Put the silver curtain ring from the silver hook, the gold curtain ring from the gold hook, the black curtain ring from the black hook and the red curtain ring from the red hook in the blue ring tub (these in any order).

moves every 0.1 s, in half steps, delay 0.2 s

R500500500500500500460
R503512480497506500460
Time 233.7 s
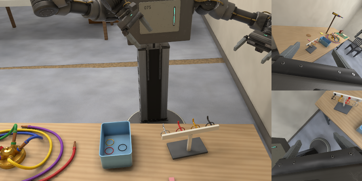C535 R507607502561579489452525416110e403563506 L609615469425524438435488575110e680623566

R511534450494518499460
R517554421492528496460
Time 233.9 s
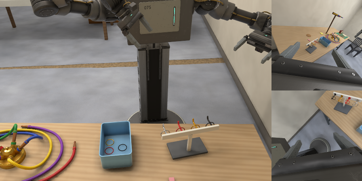C535 R507607501561579487451525416095e404563505 L609615469425524438435488575110e680623566

R519564403489534495473
R520568394489536495500
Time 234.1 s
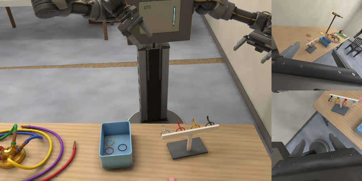C535 R509614492560577478442523422059e406566502 L609615469425524438435488575110e680623566

R519570393488536497500e541546458
R520570394486538495500
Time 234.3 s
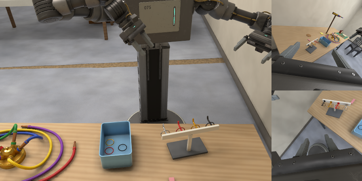C535 R511619484558576471436522427054e410571498 L609615469425524438435488575110e680623566

R517570394485538496500
R517570394486540495500
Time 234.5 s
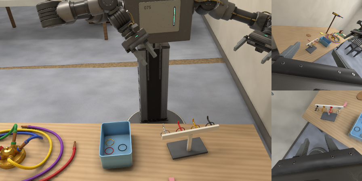C535 R513627471554573459425520436054e414575494 L609615469425524438435488575110e680623566

R517568394486540495500
R517568394486540495500
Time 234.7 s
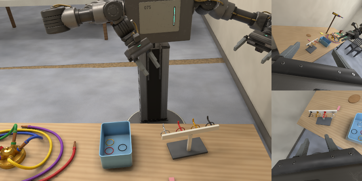C535 R514632464551571452420518443054e419581490 L609615469425524438435488575110e680623566

R518570396485538496500e557558473
R518570396486536495500
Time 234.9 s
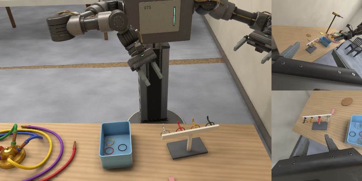C535 R517640451543568441412518456054e424587487 L609615469425525438435488575110e680623566

R518568396486536495500
R515560408488532497500
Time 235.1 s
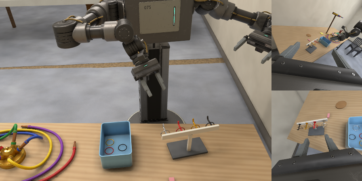C535 R519647441537565433408517466054e429593484 L609615469425524438435488575110e679623566

R512546427490526497500
R506530454493518497500
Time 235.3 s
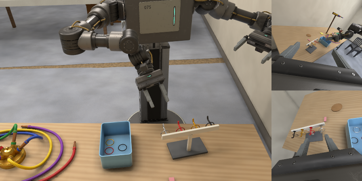C535 R520653432530562428405517475054e435599483 L609615469425524438435488575110e680623566

R504514478
R501504492497504500500
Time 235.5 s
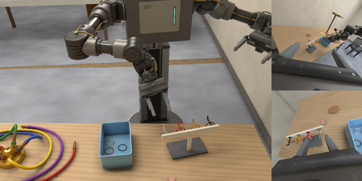C535 R521656429527561426404517479054e438602482 L609615469425524438435488575110e679623566

hold
hold
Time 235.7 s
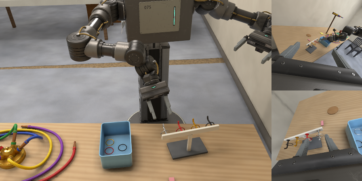C535 R521656428526560424403517480054e439603482 L609615469425524438435488575110e679623566

hold
R504522482
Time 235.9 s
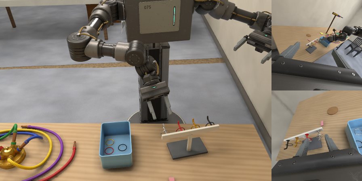C535 R521656428526560424403517480054e439603482 L609615469425524438435488575110e679623566

R507544465499502498500
R508556457
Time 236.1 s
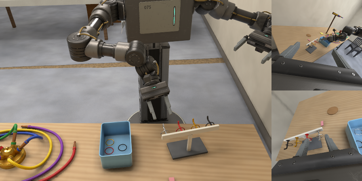C535 R521659426526560424403517481054e439604482 L609615469425524438435488575110e679623566

R509552461
R507548468
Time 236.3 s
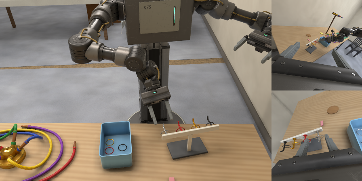C535 R522663422525560424403518481054e440607482 L609615469425524438435488575110e680623566

R506540474
R502526482
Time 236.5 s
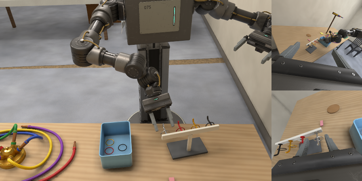C535 R523668419525560424403517481054e441610482 L609615469425524438435488575110e679623566

R501510492
hold
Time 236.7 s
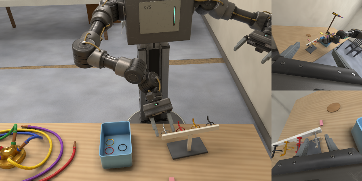C535 R523671417526560424403518481054e442612482 L609615469425524438435488575110e679623566

R500500500500500500473
hold
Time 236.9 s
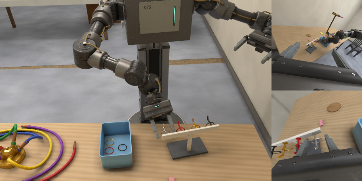C535 R523671417526560424403518481054e442612482 L609615469425524438435488575110e679623566

R500500500
hold
hold
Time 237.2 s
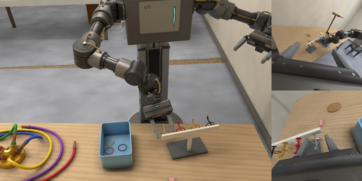C535 R523671417526560424403518481037e442612482 L609615469425524438435488575110e679623566

hold
hold
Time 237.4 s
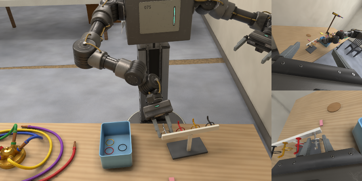C535 R523671417526560424403518481037e442612482 L609615469425524438435488575110e679623566

hold
R495482524e493488500
R491464546e483478500
R488448563
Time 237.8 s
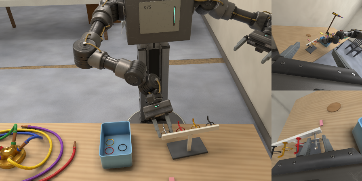C535 R523671417526560424403518481037e442611482 L609615469425524438435488575110e679623566

R483448562501500502500
R460456544503500508500
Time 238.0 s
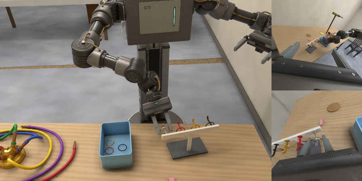C535 R522666424526559424403518481037e439609482 L609615469425524439435488575110e679623566

R432466519505500514500
R403482491508500521500
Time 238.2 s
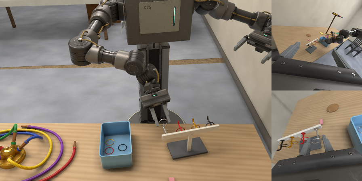C535 R520662428526560424403517481037e437606482 L609615469425524438435488575110e679623566

R385494474509500526500
R378508464515500524500
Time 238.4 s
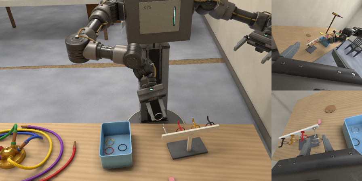C535 R513659430523562425403512481037e432603483 L609615469425524438435488575110e679623566

R383518464523498518500
R385528464529498513500e445482523
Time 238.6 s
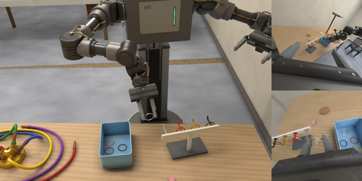C535 R499659426516568428402503481037e426601486 L609615469425524438435488575110e679623566

R393534468531500509500e461486518
R408532475529500506500e472488513
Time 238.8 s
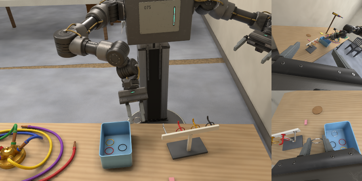C535 R490661423514573433402500481037e421599488 L609615469425524438435488575110e679623566

R433522482522500504500
R460512489514500502500
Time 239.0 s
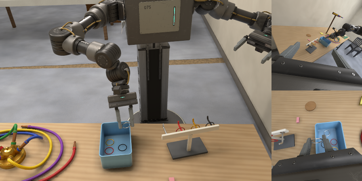C535 R480665420511580441402500481037e418598489 L609615469425524438435488575110e679623566

R482506496
hold
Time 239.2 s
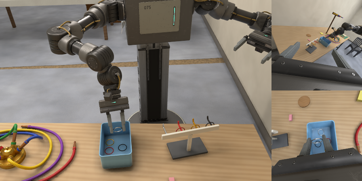C535 R473667418511585448402500480037e417597490 L609615469425524438435488575110e679623566

hold
hold
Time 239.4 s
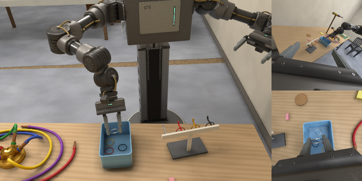C535 R473667418510585448402500480037e417597490 L609615469425524438435488575110e679623566

R500526497506500501500
R501554494511500502500
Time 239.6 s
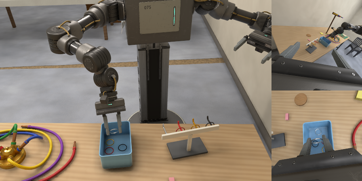C535 R473667418510585448402500480037e417597490 L609615469425524438435488575110e679623566

R501576492515500504500
R501578492515500504500
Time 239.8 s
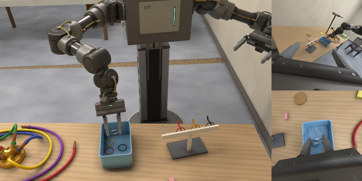C535 R473674417510588453402500480037e419599489 L609615469425524438435488575110e679623566

R501570494512500503500
R500558497508500501500
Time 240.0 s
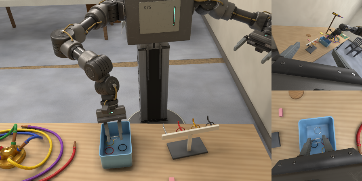C535 R473680416509590456402500480037e423603487 L609615469425524438435488575110e679623566

R499546498
R498538501501500502517
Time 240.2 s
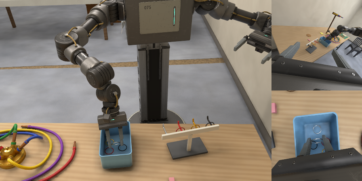C535 R473686416508591459402500480037e426606486 L609615469425524438435488575110e679623566

R498522501
hold
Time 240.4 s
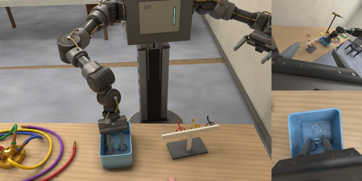C535 R473690416508591460402500480037e427608486 L609615469425524438435488575110e679623566

R500500500
R500500500
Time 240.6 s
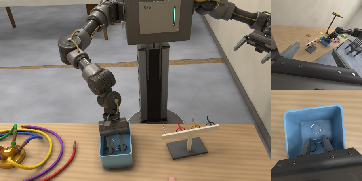C535 R473691416507591460402499480052e427609486 L609615469425524438435488575110e679623566

hold
hold
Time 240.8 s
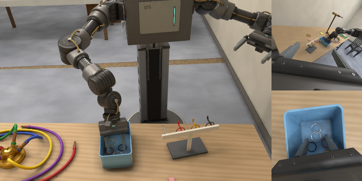C535 R473691416507591460402499480054e427609486 L609615469425524438435488575110e679623566

hold
R500462503493500497500
R499422506488500497500
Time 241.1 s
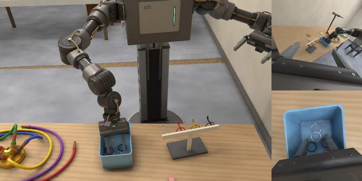C535 R473691416507591460402499480054e427609486 L609615469425524438435488575110e679623566

R499388506484500494500
R507382507481500494500
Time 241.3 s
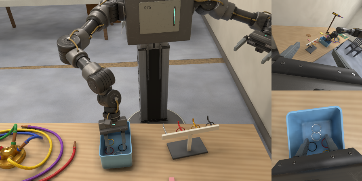C535 R473682417509589455402500480054e423606487 L609615469425524439435488575110e679623566

R536390509474500494500
R569408514468502493500e499466498
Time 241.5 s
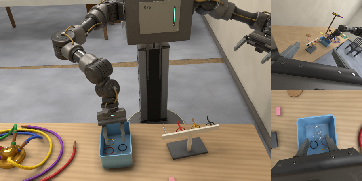C535 R474670417511585449402500481054e419601489 L609615469425524439435488575110e679623566

R598430516466502495500
R612446518468500493500
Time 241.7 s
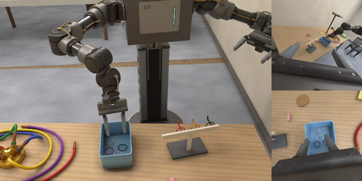C535 R481661419512579439402500481054e418598489 L608615469425524438435488575110e679623566

R620466519476500495500
R621480521485500496500
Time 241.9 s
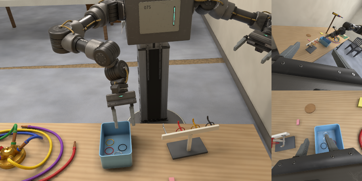C535 R490657420513573433402500481054e423596487 L609615469425524438435488575110e679623566

R624490522490500497500
R624496522492500496500
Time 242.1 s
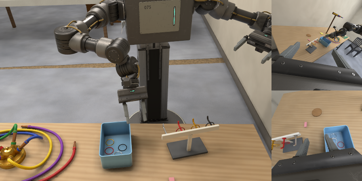C535 R501655422514569429402501481054e431596484 L609615469425524438435488575110e679623566

R625498523492500486500
R622498523492500476500e578518488
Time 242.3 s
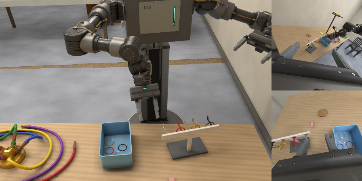C535 R517655424515566427402502481054e442597481 L609615469425524438435488575110e679623566

R603498520493500473500e555516495
R577496514494500477500e539514499
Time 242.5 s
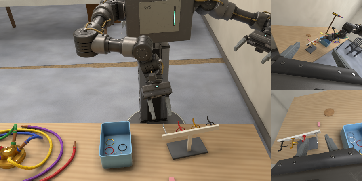C535 R526655426519564426402508481054e450599479 L609615469425524438435488575110e680623566

R545496507e522512499
R521500505498500494500
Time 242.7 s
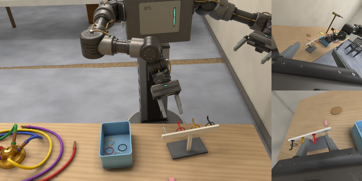C535 R535654428525560424403516481054e454600479 L609615469425524438435488575110e680623566

hold
hold
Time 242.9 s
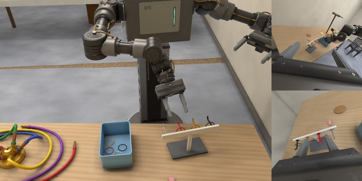C535 R537654428525559424403518481054e456601479 L609615469425524438435488575110e680623566

hold
hold
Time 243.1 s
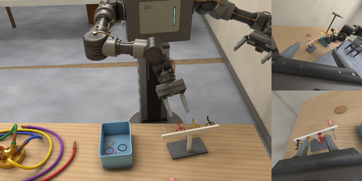C535 R537654428526559424403518481054e456601479 L609615469425524438435488575110e680623566

R502526489
R504552478
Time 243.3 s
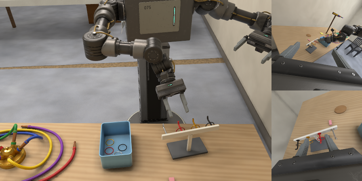C535 R537654428526559424403518481054e455601479 L609615469425524438435488575110e680623566

R503568470
R503560470
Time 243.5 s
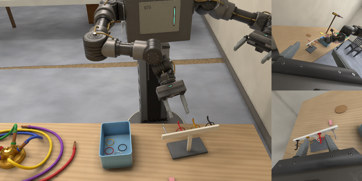C535 R537660425525559424403518481054e456604479 L609615469425524438435488575110e680623566

R504552475
R503546480
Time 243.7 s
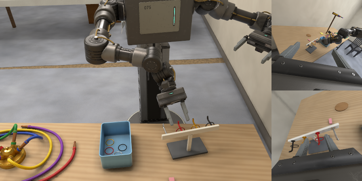C535 R537665423525560424403517481054e456607480 L609615469425524438435488575110e680623566

R503530488
hold
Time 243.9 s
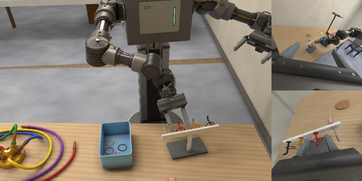C535 R538670421525560424403517481054e457610480 L609615469425524438435488575110e680623566

hold
R498500501500498500473
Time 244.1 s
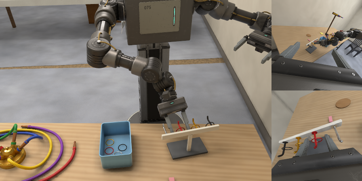C535 R538671420526559424403518481054e457610480 L609615469425524438435488575110e680623566

hold
hold
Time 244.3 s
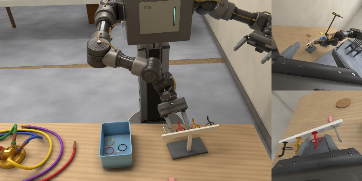C535 R538671420526559424403518481047e457610480 L609615469425524438435488575110e680623566

hold
hold
